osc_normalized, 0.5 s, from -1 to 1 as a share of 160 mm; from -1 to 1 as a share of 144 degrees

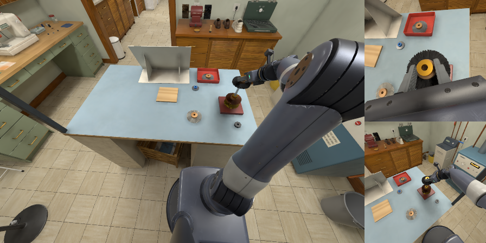R 598 -138 1072, 65 27 -71, 38 -93 -1, 38. Base. Head 4 56. Camera 12 158 1492, 56 4 -83, 7 -100 0

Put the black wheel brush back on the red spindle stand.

[-0.004, 0.001, -0.290, 0.000, 0.000, 0.000, 0.49, 0.000, 0.000, 0.000, 0.000, 0.000]
